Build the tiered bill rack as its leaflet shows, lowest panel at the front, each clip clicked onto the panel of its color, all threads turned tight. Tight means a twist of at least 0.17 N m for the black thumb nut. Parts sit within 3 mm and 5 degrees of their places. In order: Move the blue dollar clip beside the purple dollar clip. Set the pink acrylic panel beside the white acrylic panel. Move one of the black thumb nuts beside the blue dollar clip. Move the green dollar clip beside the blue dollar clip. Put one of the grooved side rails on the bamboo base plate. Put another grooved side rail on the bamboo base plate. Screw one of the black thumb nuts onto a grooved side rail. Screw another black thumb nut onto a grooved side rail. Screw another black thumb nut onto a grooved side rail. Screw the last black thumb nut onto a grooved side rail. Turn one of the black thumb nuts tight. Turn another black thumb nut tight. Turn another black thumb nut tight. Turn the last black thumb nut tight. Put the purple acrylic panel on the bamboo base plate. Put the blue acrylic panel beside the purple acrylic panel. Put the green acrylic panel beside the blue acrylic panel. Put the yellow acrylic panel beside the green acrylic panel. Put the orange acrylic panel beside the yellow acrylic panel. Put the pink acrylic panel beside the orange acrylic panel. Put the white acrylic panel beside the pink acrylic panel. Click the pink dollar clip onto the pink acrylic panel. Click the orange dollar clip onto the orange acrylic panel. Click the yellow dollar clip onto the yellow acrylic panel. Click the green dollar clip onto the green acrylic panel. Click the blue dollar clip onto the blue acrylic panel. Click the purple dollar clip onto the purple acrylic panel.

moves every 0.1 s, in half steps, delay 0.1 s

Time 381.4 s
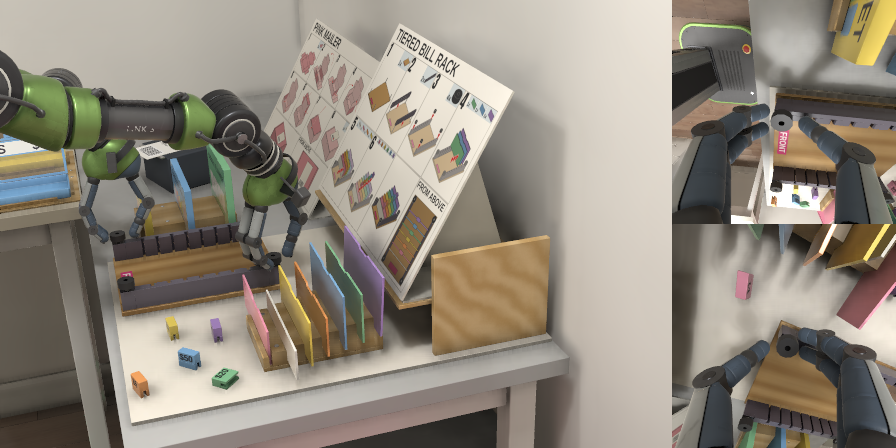C524 R470655576498600500429499429031t500475645i512524646m488524646e391569518 L405655603500598482597505526032t500525646i512476646m488476646e305578597

R498486500500496500500 L498486500496494500500
R498478500498484500500 L498478500498486500500
R498474498494468499500 L498474500500476502500
R496476498490446499500 L498478498497458506500
R496480500488426499500 L498484498495440507500
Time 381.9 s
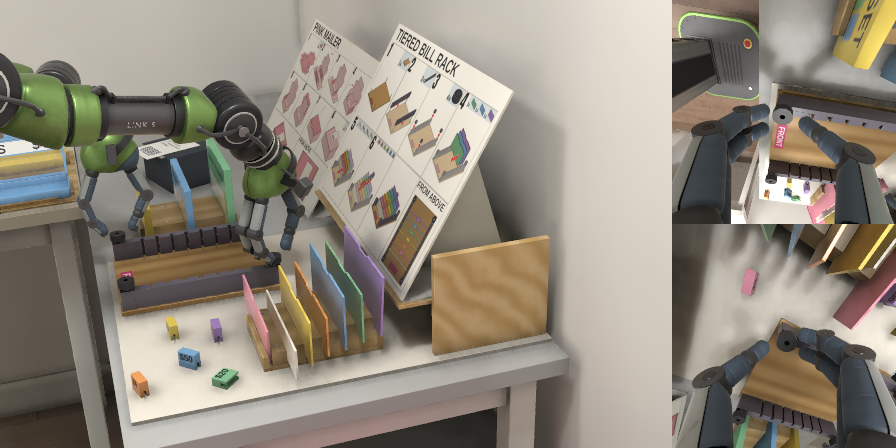C524 R469652576499600497442497419031t500475645i512523646m488523646e391569518 L404651603501598481592507539032t500525646i512476646m488476646e303578597

R496488501486410500500 L498490500495426507500
R498494502486402500500 L498494500495418509500
R498496502486398500500 L498498500493414509500
R496496501486396498500 L498500500493412509500
R496496501486396498500 L496500500493412509500
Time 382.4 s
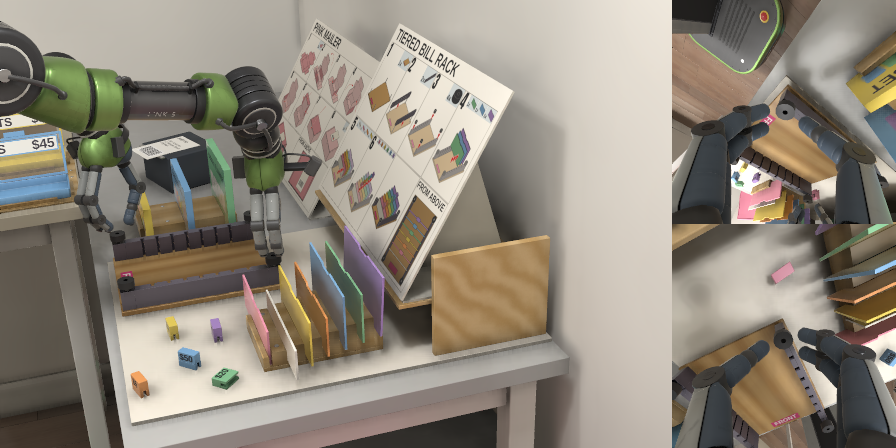C524 R469650576505599487510486401031t500475645i512523646m488523646e399564522 L404650603507597478553515583032t500525646i512476646m488476646e306578599

R494498499486400500500e546452536 L496498498493412509500
R494502499486414500500 L496498498493414509500
R494506499488430501500 L496498498493414509500
R496512500492452499500 L496500500493414509500
R498516498496472500500 L496500498493412509500
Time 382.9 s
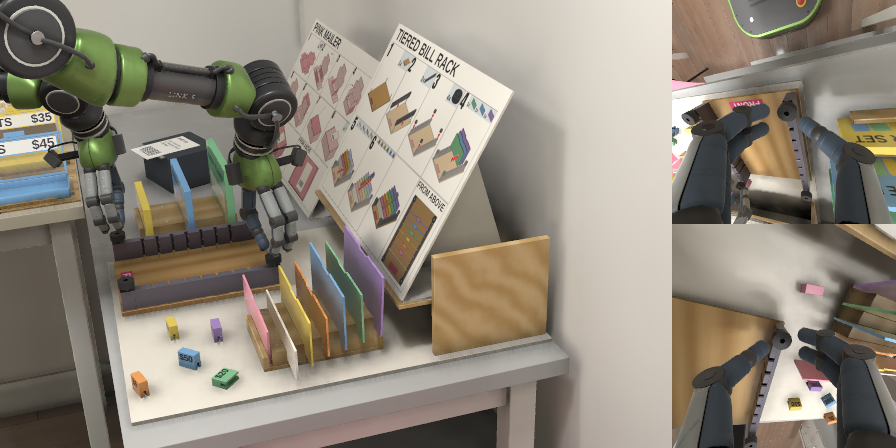C524 R468651576515598484563478425031t500475645i512523646m488523646e405557528 L404650603514597479497521598032t500525646i512476646m488476646e310578600

R498520498 L496500498493412511500
R498520498500496500500 L498500498493414511500
R496516498 L498500498493416511500
R498508498e534454522 L498500500493418509500
R496502498e526464517 L496504500495430507500
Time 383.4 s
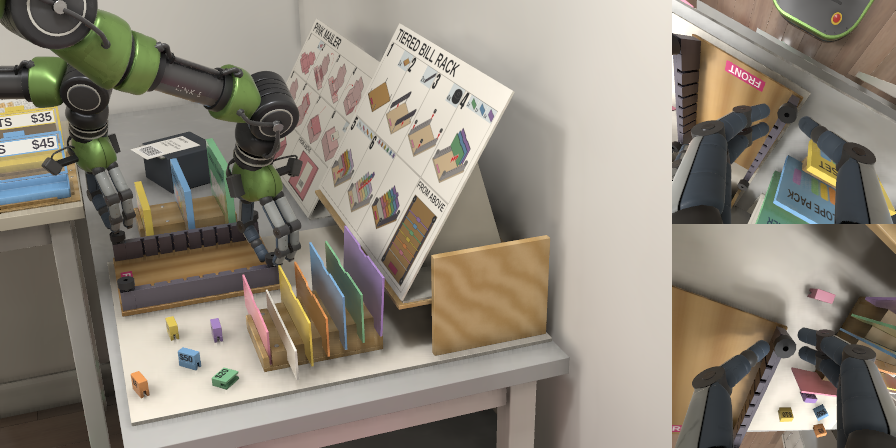C524 R469656576516597484569477431031t500475645i512523646m488523646e412549532 L404650603519597485436524573032t500525646i512476646m488476646e318579600

R496498498e517476510 L496508500495444505500
Re506492503 L496514498497464506500
L498518498498478502500
L498520498
L498520498
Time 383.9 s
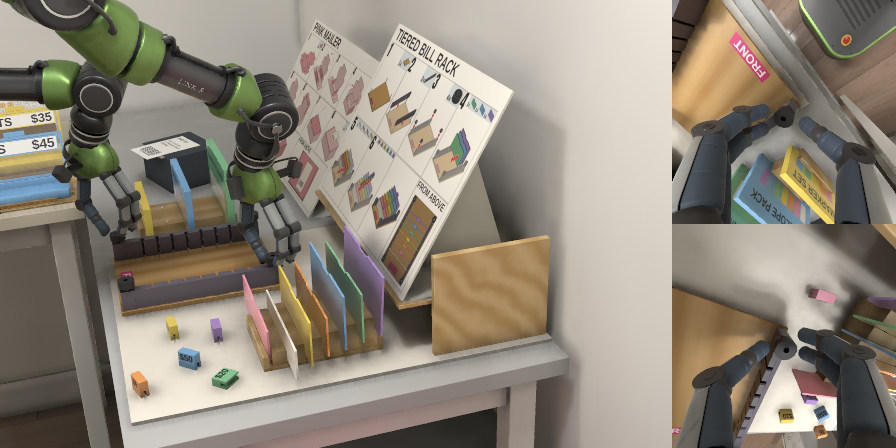C524 R469656576516597484569477431031t500475645i512523646m488523646e415545534 L403654603520597489414523546032t500525646i512476646m488476646e322579599

L498516500
L500512500
hold
hold
hold
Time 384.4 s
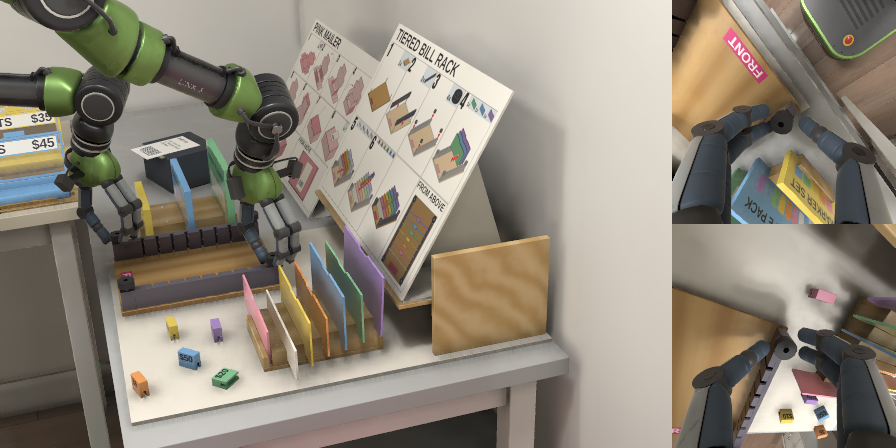C524 R469656576516597484569477431031t500475645i512523646m488523646e415545534 L403656603520597489414523546032t500525646i512476646m488476646e323579599

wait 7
Rt500501500e497508496 L498498498500490500500t500499500
R496494498t500507498i500495499m500496499 L498498498500476500500t500495498i500503499m500504499
Rt500504499i500498500m500498500 L499498496500454500500t500499500i500501500m500501500
Rt500509497i500493498m500493498 L499498496500438502500t500494498i500504499m500504499
R496494498t500497501i500502501m500501501 L497498496500426502500t500490497i500507498m500507498
L497498496500422502500t500501501i500500501m500499501
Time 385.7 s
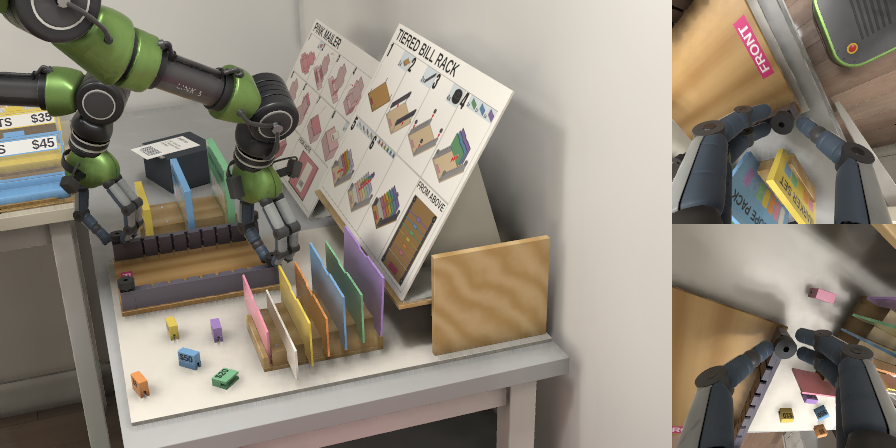C524 R469656576516597484569477431021t500481644i512519646m488519645e412548533 L403656602522597495405522520025t500521644i512479646m488479646e323579599

R496496498t500494502 L499498494500422500500
Rt500497501 L501496494500426500500t500507502
Rt500499500 L499498496500442500500t500504501
L498498498500460500500t500501500i500499500
L498498500500478500500
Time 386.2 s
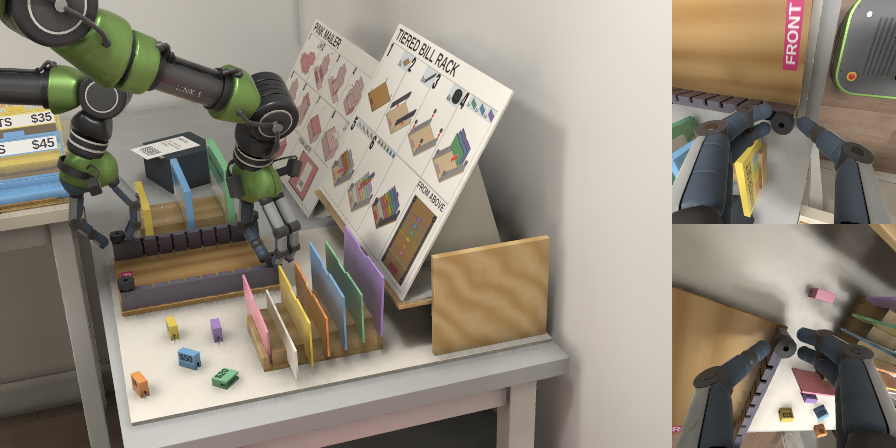C524 R468656576516597484569477431029t500476646i512523647m488522647e412549533 L403656602521598506407522472029t500524646i512478647m488478647e323579599

L498498500
hold
hold
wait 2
R496496498
hold
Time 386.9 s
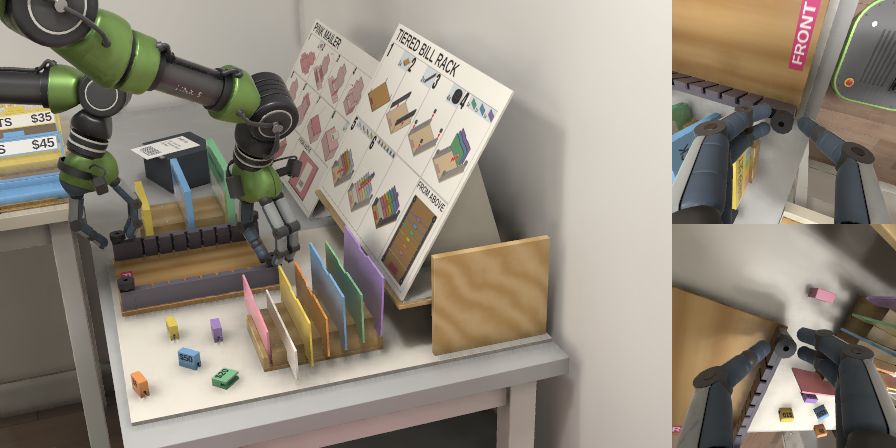C524 R468656576516597484569477431029t500476645i512523647m488522647e412549532 L403656602520598508410522463029t500524646i512478647m488478647e323579599

hold
R496496498
hold
hold
hold
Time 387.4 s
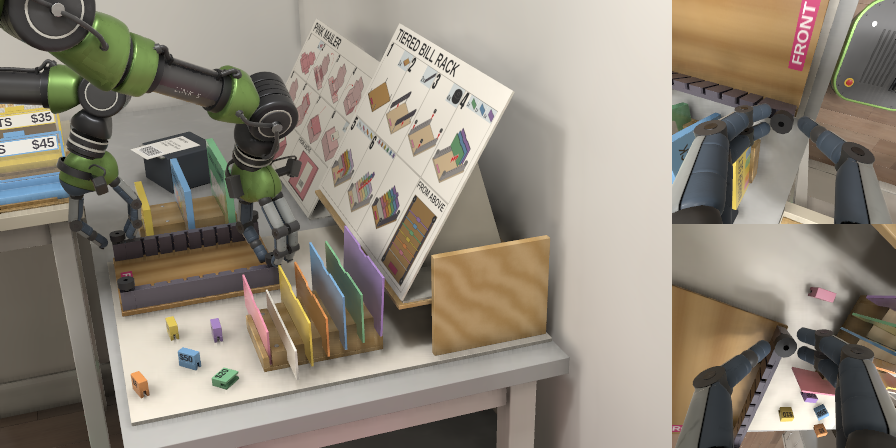C524 R468655576516597484569477431029t500476645i512523647m488522647e411550532 L403656602520598508410522463029t500524646i512478647m488478647e323579599

Rt500504500i500494500m500495500 Lt500495500i500505500m500506500
hold
Rt500504500m500495500 Lt500495500i500505500
Rt500504500i500494500m500495500 Lt500495500i500505500m500506500
Rt500504500i500494500m500495500 Lt500495500i500505500m500506500
Rt500504501i500494500m500499500 Lt500499500i500501500m500506500
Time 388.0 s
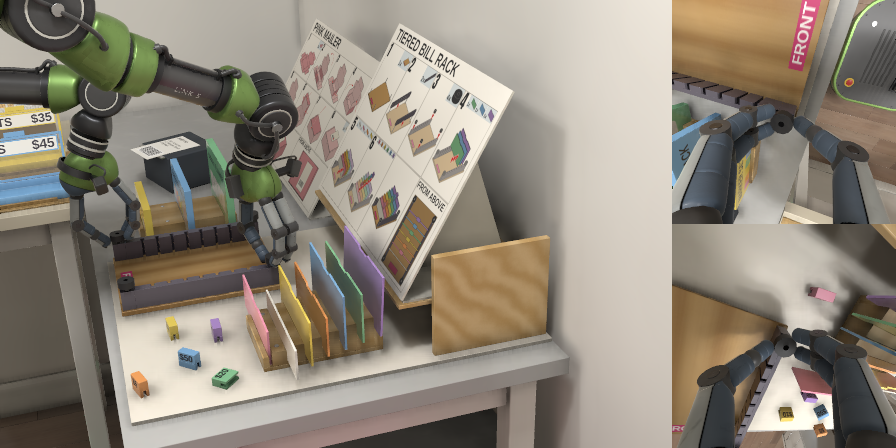C524 R468655576516597484569477431018t500481646i512515647m488517647e411550532 L403656602520598508410522463017t500518646i512483647m488484648e323579599

R496496498t500504498i500496498m500495498 Lt500491496i500507497m500508497
Rt500514494i500489495m500488495 Lt500481491i500515494m500515493
Rt500522489i500482492m500481492 Lt500477488i500518492m500518491
Rt500517492i500486494m500485494 Lt500483492i500514494m500514493
R498496498500516500500t500517493i500485494 L498498500500520500500t500483493i500514495m500515494
R498496500500544500500 L498498502500554500500t500483493
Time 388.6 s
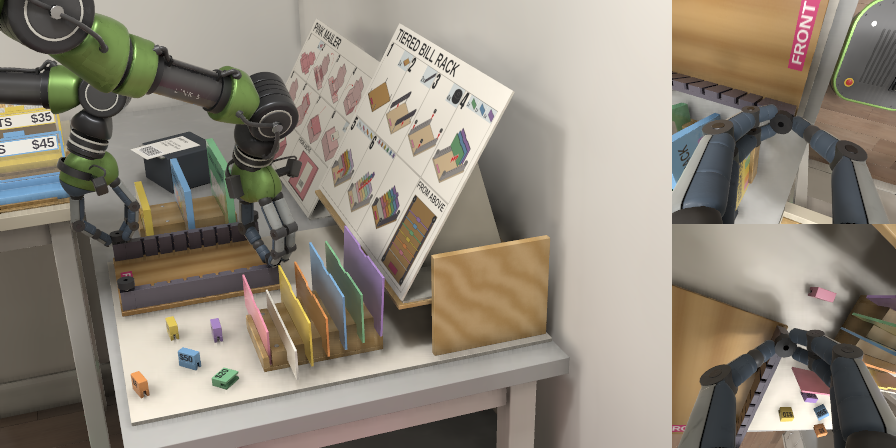C524 R468656576516597484568477431014t500484644i512514647m488515646e411550532 L403656602520598508409522464013t500516644i512485646m488486647e323579599

R500496500500574500500m500485494 L500498502500592498500t500482492i500515494
R502496500500596500500t500518492i500485493 L500498504500620498500
R502496500500608500500i500484493m500484494 L501498504500634500500t500480491i500516493m500517492
R502496500500614498500t500520491i500482492m500482493 L501498504500642500500t500478489i500518492m500519491
R502496500502614498500t500523489i500480491m500480492 L502498502502644500500t500476488i500520491m500521490
